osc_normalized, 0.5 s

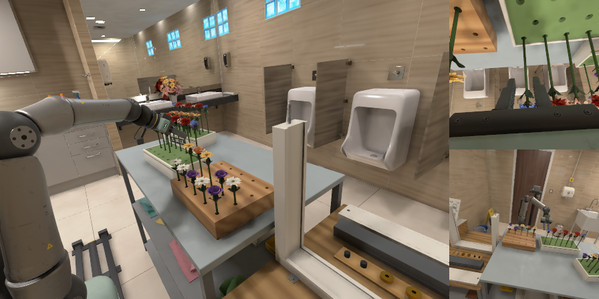R 527 281 327, 79 5 -61, -6 100 0, 29. Base. Camera 195 -524 566, 52 78 -35, 81 -58 -10

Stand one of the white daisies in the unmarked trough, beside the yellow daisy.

[-0.546, -0.264, -0.114, 0.001, -0.006, -0.041, 0.48, 0.000, 0.000, 0.000]
